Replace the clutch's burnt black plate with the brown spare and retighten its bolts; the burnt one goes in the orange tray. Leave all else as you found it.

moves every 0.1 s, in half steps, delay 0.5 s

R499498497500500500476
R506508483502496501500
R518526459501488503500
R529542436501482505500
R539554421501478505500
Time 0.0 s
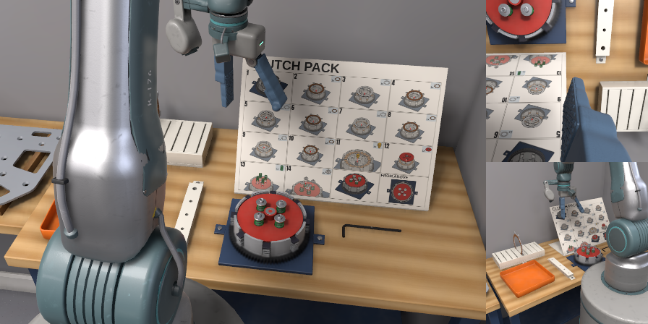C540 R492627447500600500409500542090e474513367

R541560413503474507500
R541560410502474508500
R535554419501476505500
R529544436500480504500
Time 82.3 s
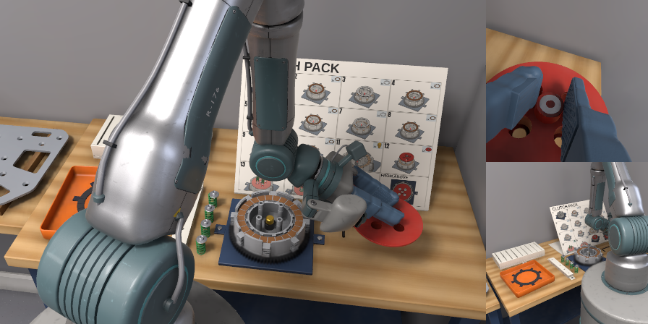C540 R566656404587548489487501401024e501535393

R390500523
R396502521
R415512516
R440522510
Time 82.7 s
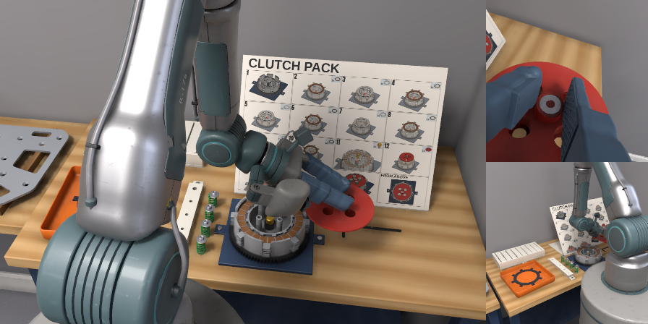C540 R544655409588547489487500401024e484532397

R469520505
R490508501
hold
hold
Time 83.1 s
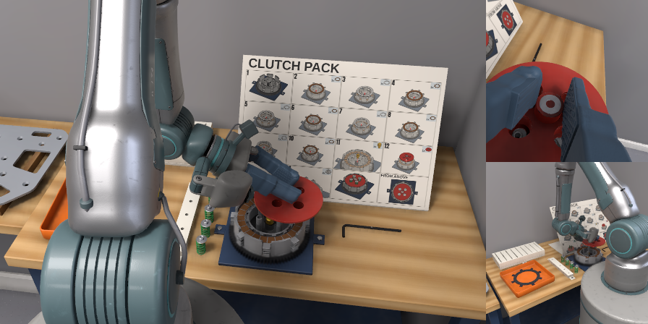C540 R521655414588547489487500401024e466532400

hold
hold
R502498497
hold
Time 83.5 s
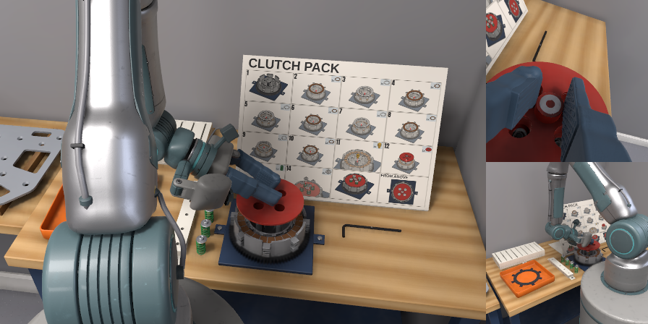C540 R515658416587547488487500401024e460535403

hold
R502496497
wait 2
R501500498500498500500
R501504498
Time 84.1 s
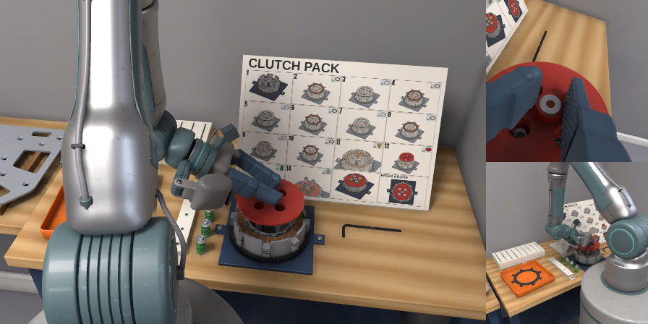C540 R515658416587547488487500401024e460535403

R502508497500498500500
R502508497
R499508497
R499508497
R499506497
R502502497
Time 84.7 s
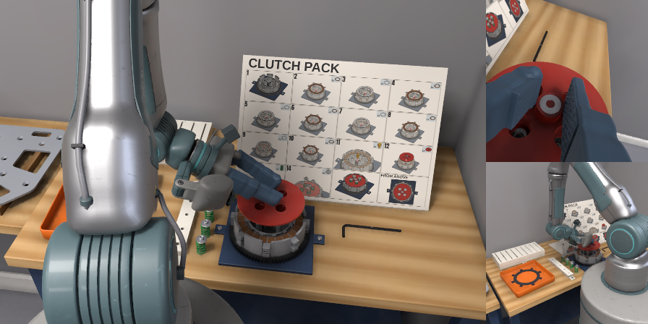C540 R516659416587547489488500401024e460536403

hold
hold
R500518496
R500536496
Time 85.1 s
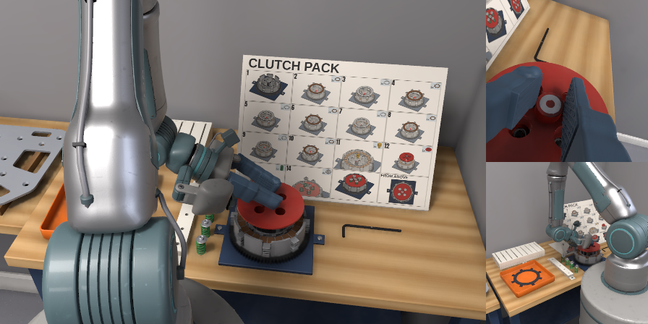C540 R515661416588547490488500401024e460538405

R502534497
R502518497
R500510496
R500510496500500500510
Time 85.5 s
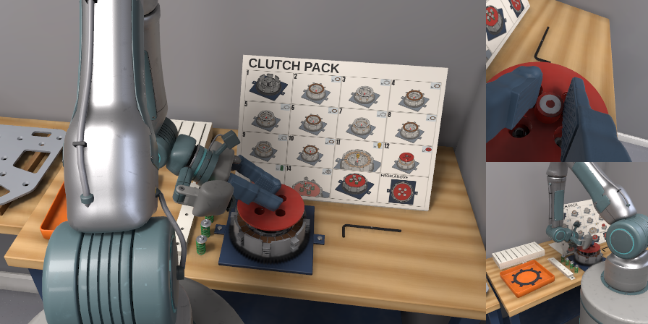C540 R516662416587547490488500401024e460538406

hold
hold
R501500498
hold
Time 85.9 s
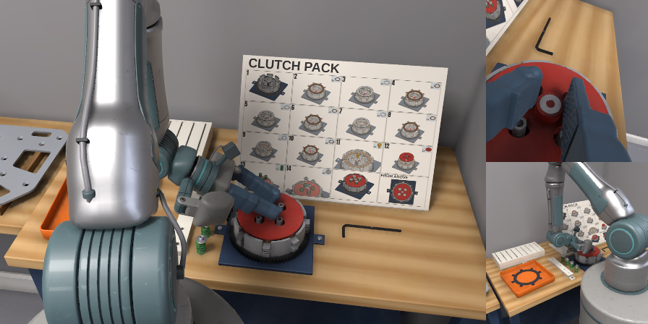C540 R516668416588547490488500401024e459544410

hold
hold
R501494494
R501488491
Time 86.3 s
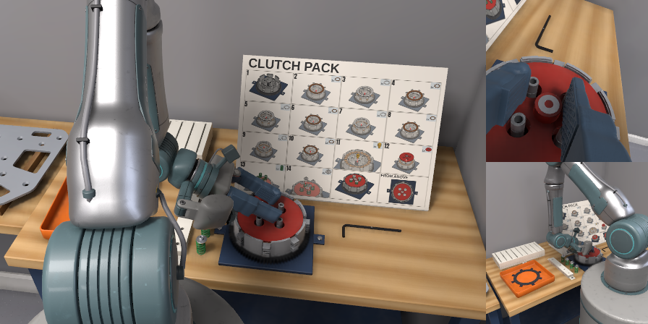C540 R516670415588547489488500401034e459545412

R500472493
R499456497502502501500
R492448505506510506500
R482450510514520511500
R467472520526538518500
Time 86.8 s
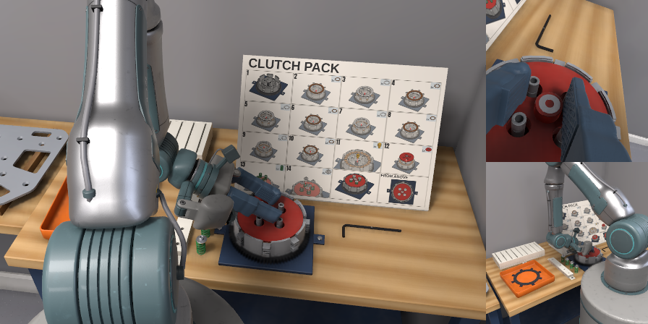C540 R516670415588547490488500401034e459545412

R457496525536554526500
R450510533540560531500
R446512535540562534500
R446510535540562534500
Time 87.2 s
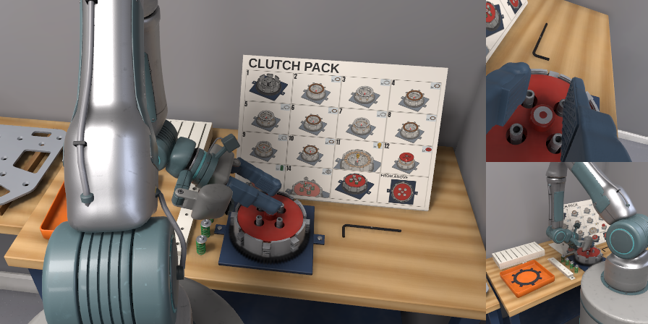C540 R515662415586549488486501401034e460537405

R445510537541562532500
R445512537541562532500
R444512539542562535500
R446510540542562535500
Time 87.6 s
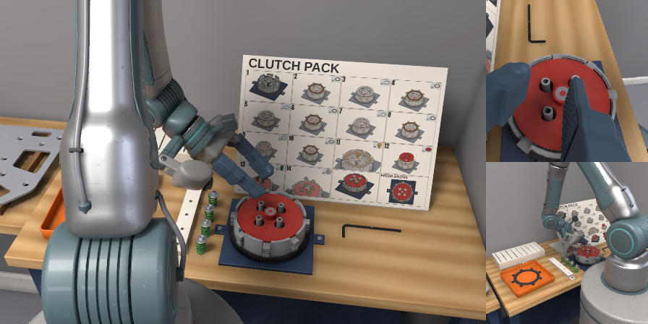C540 R506660421570567475452518414034e462530398

R447510541540562534500
R452516536541560532500
R460526532538554530500
R473540521524534519500
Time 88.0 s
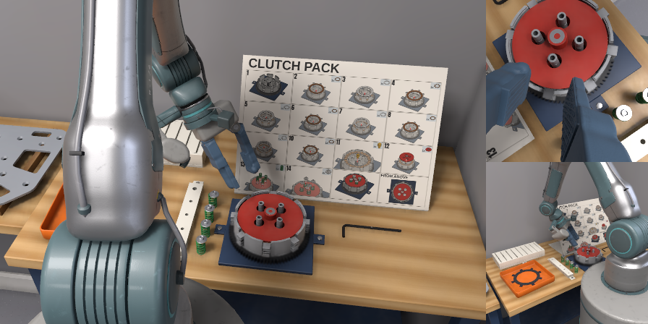C540 R494662429540588473416523451034e467527393

R486550512509514508500
R491538504
hold
hold
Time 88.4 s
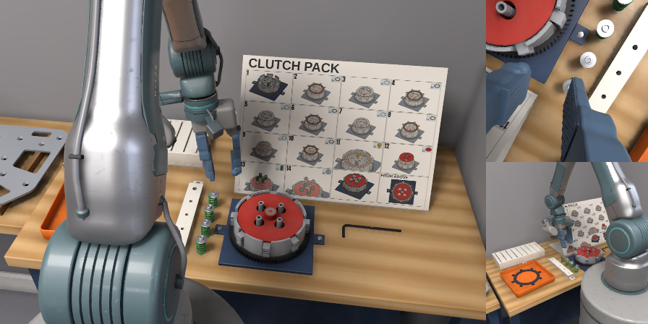C540 R483665438509599490400509497034e471524389

hold
R501514498
R501532498
R501540498
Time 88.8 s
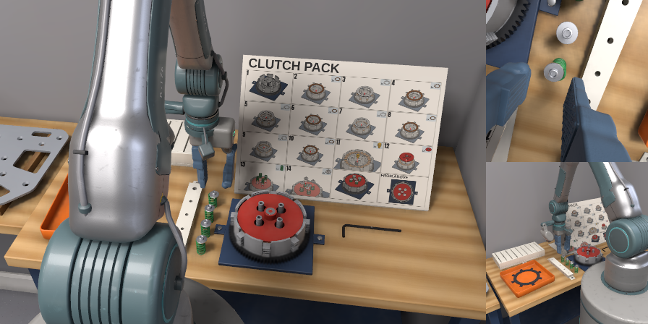C540 R479674442500600500401500513034e473527394

R502536497
R503526495
R508514495
R507506497
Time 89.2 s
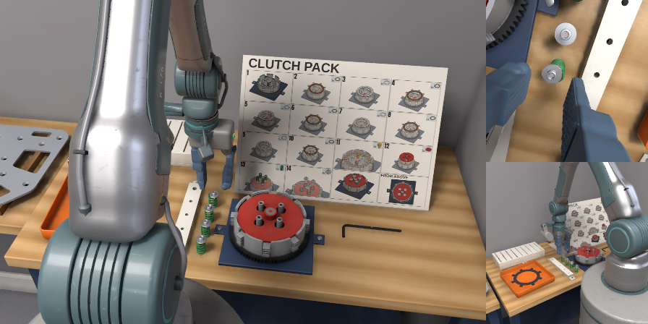C540 R479675441500600500401500513034e473528394

hold
hold
R499496497500500500481
hold
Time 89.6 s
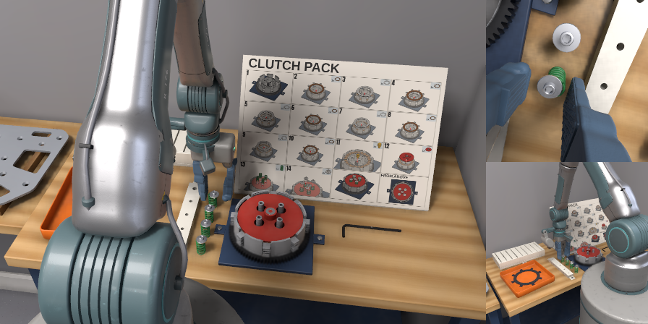C540 R479683441500600500401500513034e474533400

hold
hold
hold
hold
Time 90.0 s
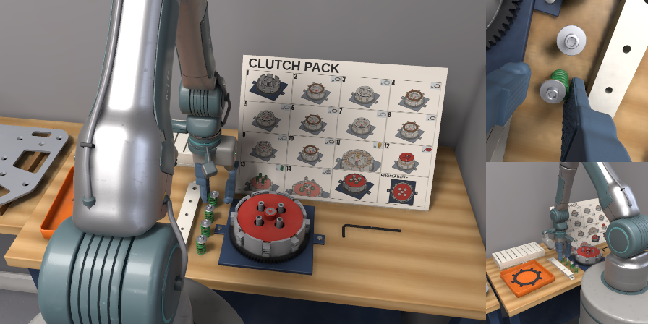C540 R480684441500600500401500513034e475533401

R501484498
R501466498
R502438497
R505418496500502500500
R520412491500510500500
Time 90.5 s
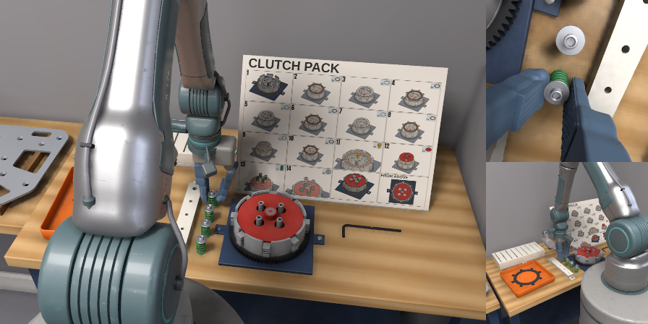C540 R480684441500600500401500513018e474533401

R541422483500522500500
R566452472500538500500
R586480463500552500500
R595498459500558500500
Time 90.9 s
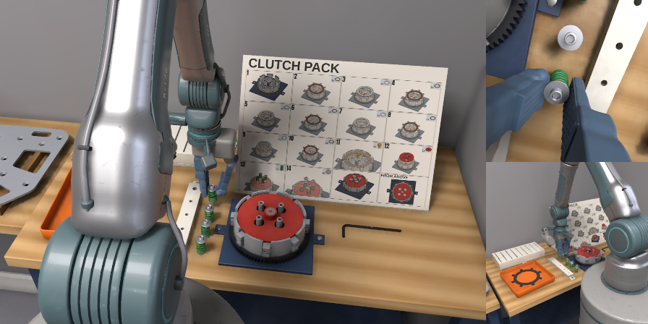C540 R480677441500600500401500513018e474529396

R597500460498558499500
R594500461498556499500
R587502464499552497500
R564510471499538497500
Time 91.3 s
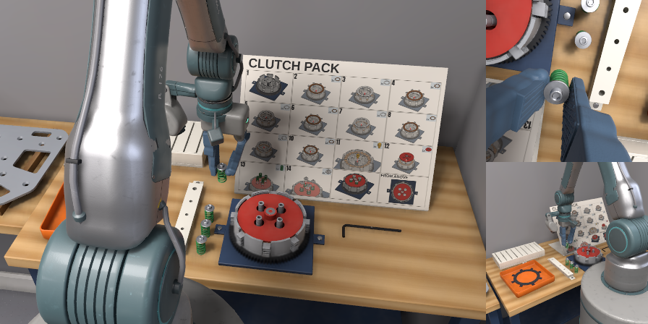C540 R488662438500600501404500529018e476520383

R539518482499524497500
R517514491
R504504498
R498496499501500498500
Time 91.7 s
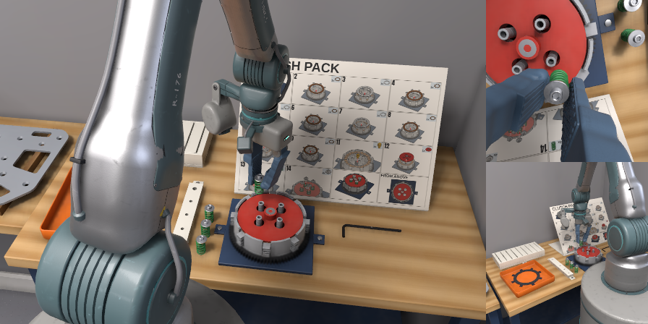C540 R508662430499600500424499565018e486520379

R498496499
hold
hold
R497500501
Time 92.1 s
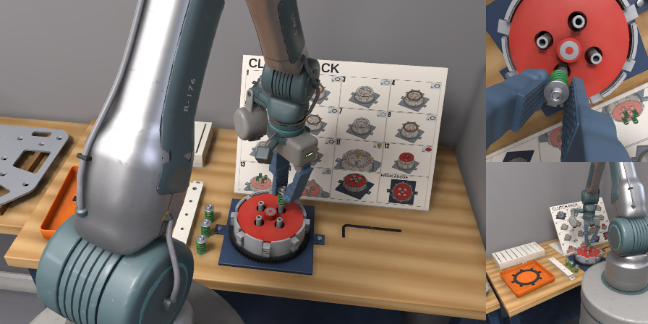C540 R518665426500600500439500579018e492522379

R495502501
R496504500
R498506499
R499508497
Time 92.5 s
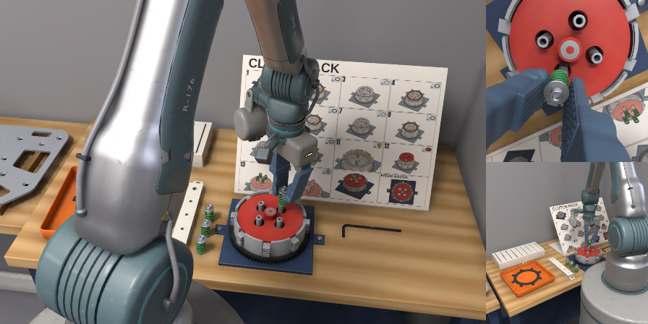C540 R518665426500600500439500579018e492521379

R498508499
R498508499
R498508499
R499508497
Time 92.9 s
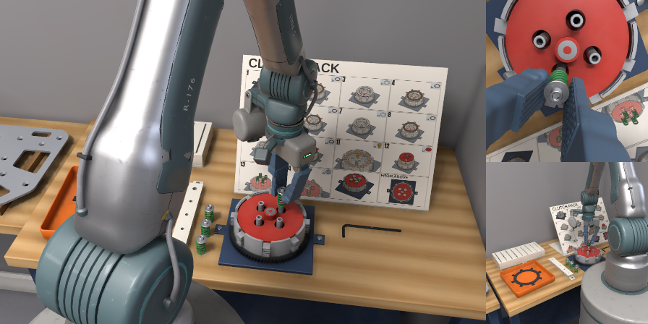C540 R517666426500600500439500579018e492522380

R499508497
R499508497
R498508499
hold
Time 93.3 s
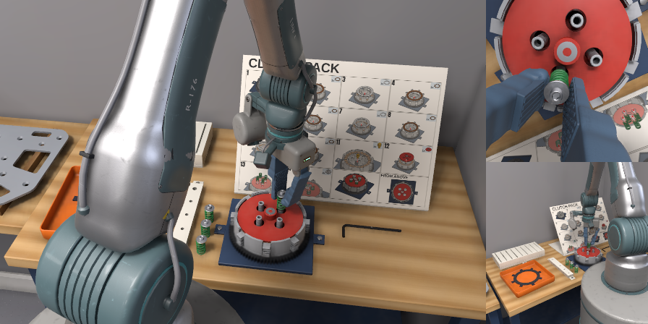C540 R517668426500600500439500579018e493523381

hold
hold
R499498497
hold
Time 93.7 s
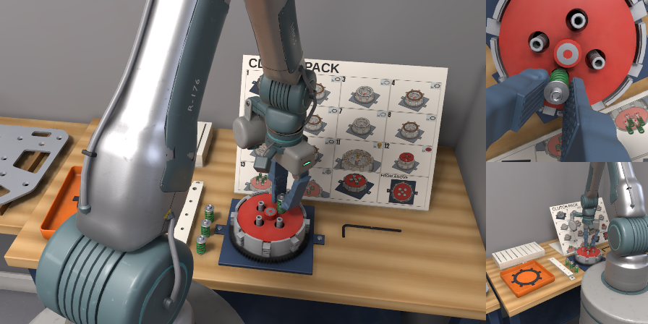C540 R517670426500600500439500579018e493524383

R498500499
R497506501
R497510501
R498510499
R498506499
hold
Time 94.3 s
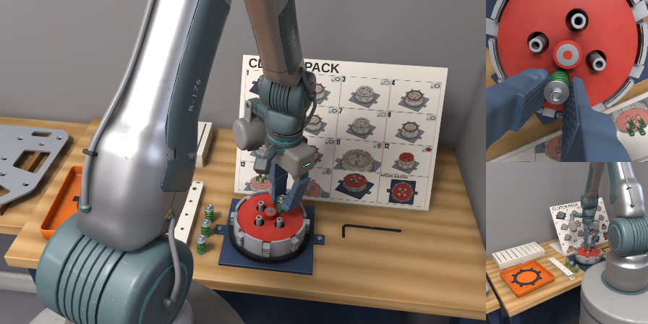C540 R517671426500600500439500579018e494525383

hold
hold
R498498499500500500516
hold
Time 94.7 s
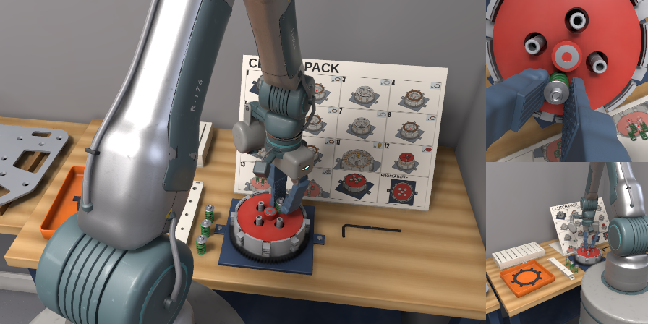C540 R517673426500600500439500579018e494526385

hold
hold
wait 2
R498496499
R496494502
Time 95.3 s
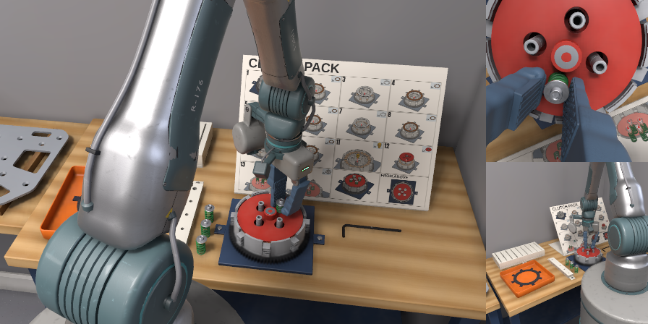C540 R517673426500600500439500579030e495526385

R495482504
R496460502
R484448500500492500500
R457450497500476500500
R430466500500460500500
R411486500500450500500
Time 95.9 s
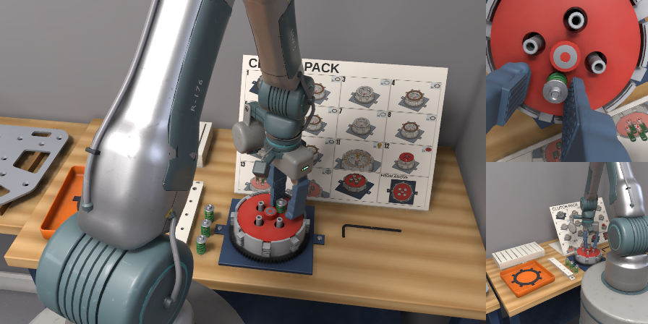C540 R517673427500600500439500579034e494526385

R402502499499444502500
R400506500499444502500
R402512499499442502500
R405522499501442503500
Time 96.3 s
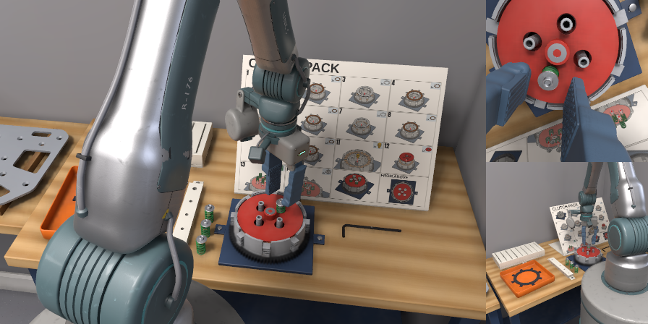C540 R513664427500600500433500574034e489521380

R425536497501454503500
R457548497
R484542500501494503500
R497522498
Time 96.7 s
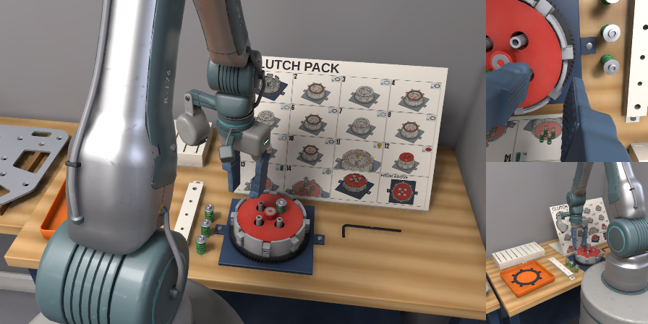C540 R493664428501600500410501544034e479519379

hold
hold
hold
R500514500
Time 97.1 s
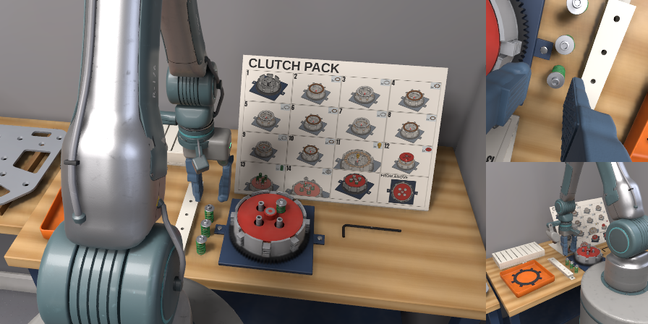C540 R478671428501600500401501514034e472521385

R502532501
R503540499
R501534498
R503524495
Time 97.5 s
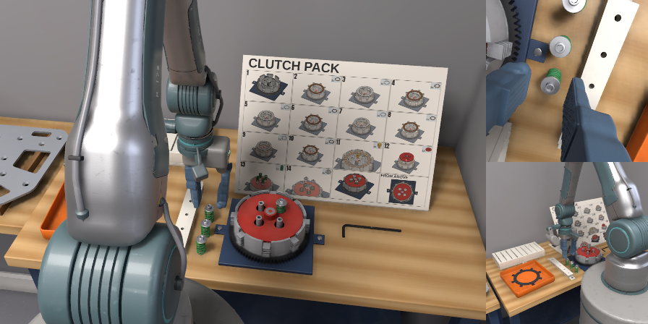C540 R477674428500600500401500513034e472523388

R507514497
R507506497
hold
hold
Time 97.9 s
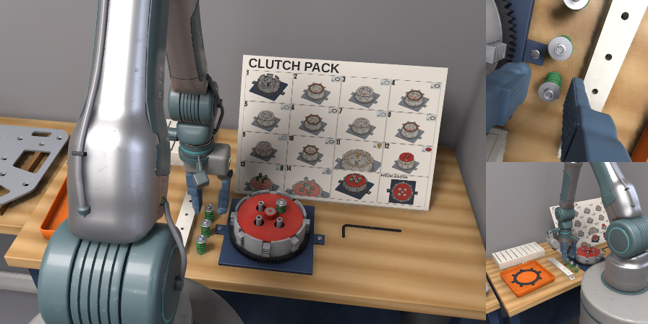C540 R477680428500600500401500513034e473527393

R499498497500500500481
hold
R501498498
hold
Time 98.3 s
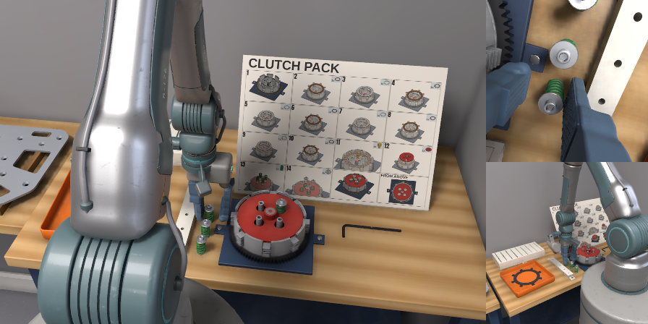C540 R478684428499600500401499513034e474530396

hold
hold
R499482497
R501464498
R501438498
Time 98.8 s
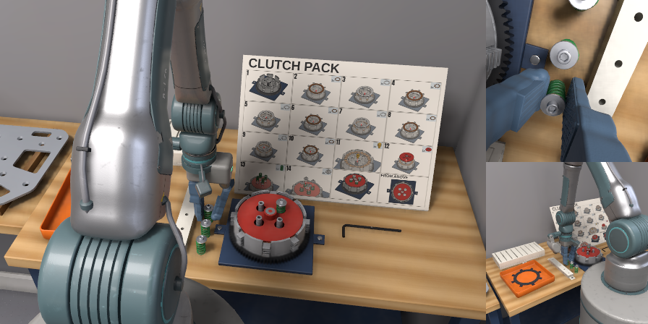C540 R478684428500600500401500513018e474530396

R505418496500498500500
R519412488500490500500
R540424480500478500500
R566454468500460500500
R585482460498448499500
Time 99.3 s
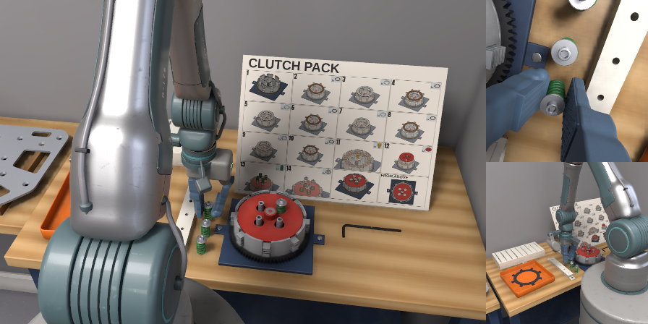C540 R478680428500600500401500513018e474527394

R592498455498442499500
R594500457499442497500
R592500455501444498500
R587502457499448497500
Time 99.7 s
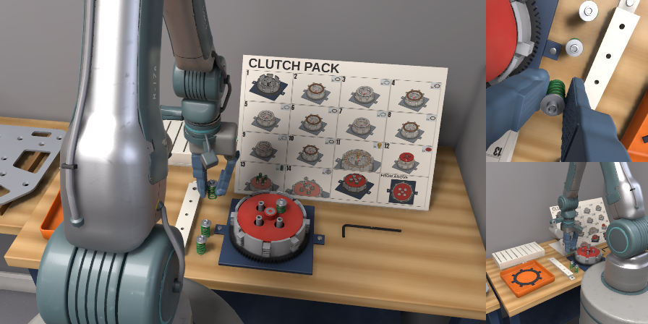C540 R482664426500600501400500506018e474517378

R565512467499460497500
R540520480499474497500
R518514490
R505504496
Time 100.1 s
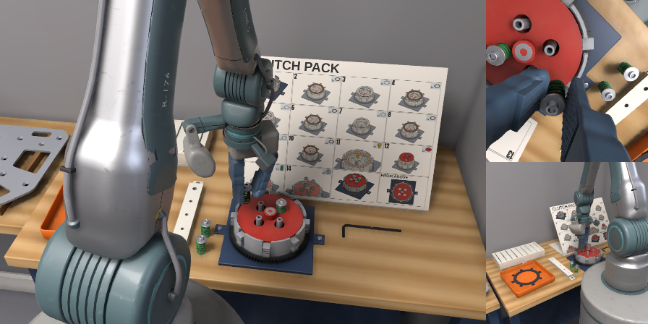C540 R501662418499600501406500466018e482516372

hold
hold
hold
hold
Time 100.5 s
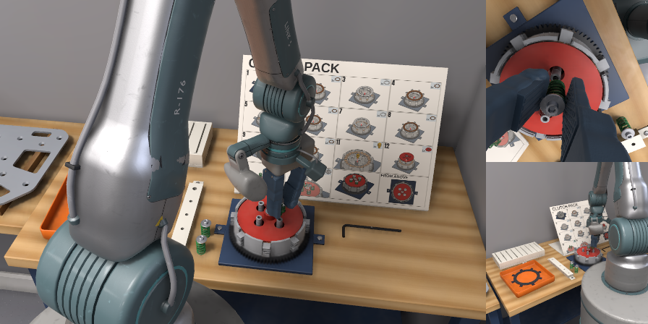C540 R515664411499600501420500440018e490517371

hold
hold
hold
R498498499
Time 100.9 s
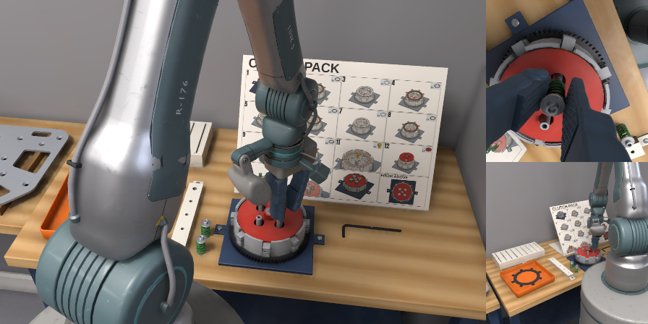C540 R516665411500600501421501439018e491517371

R497500501
R497504501
R498506499
R499508497
R499508497
R498508499
R498508499
R498508499
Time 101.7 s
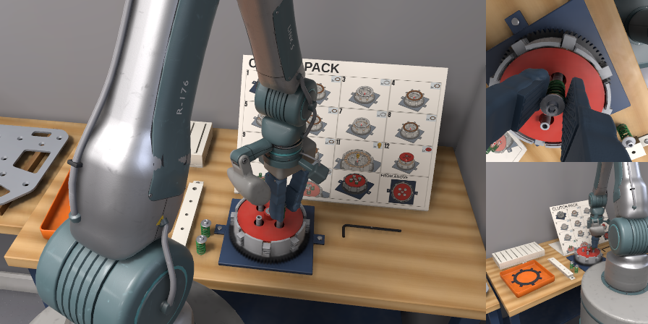C540 R515665411500600500421501439018e491518372

R499508497
R499508497
R499508497
R498506499
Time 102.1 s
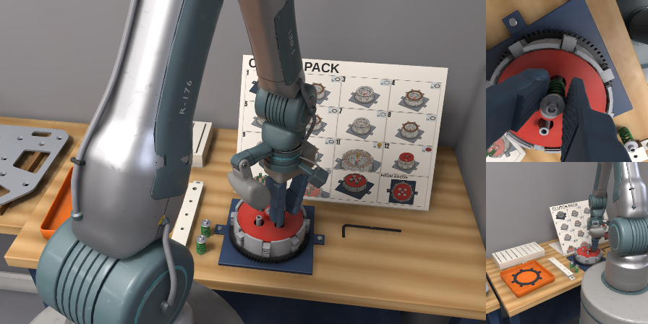C540 R515668411500600500421500439018e492519374

hold
hold
hold
R497502498
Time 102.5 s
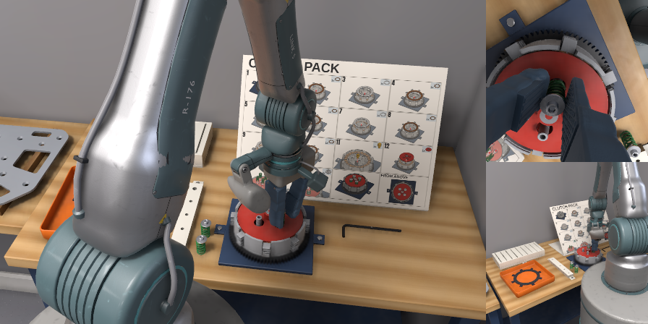C540 R516670411500600500421501439018e493520375

R497508498
R498510496
R498508496
hold
hold
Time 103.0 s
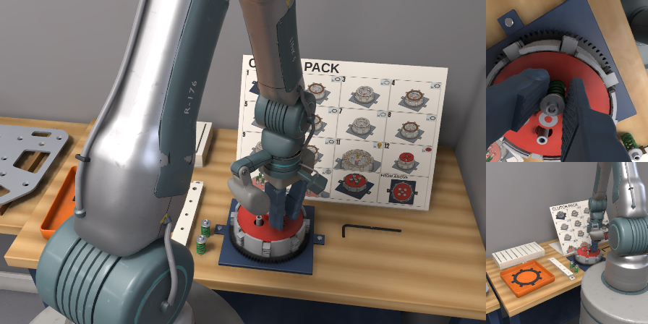C540 R515671411500600500421501439018e494521376

hold
R498500496499500502516
hold
hold
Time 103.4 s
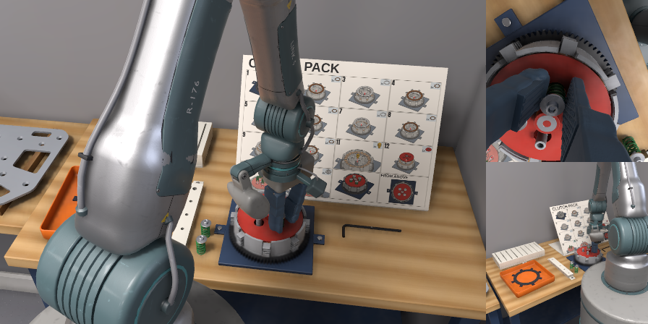C540 R515673411501600501421501439018e494522378

hold
hold
hold
R497496498
R493494496
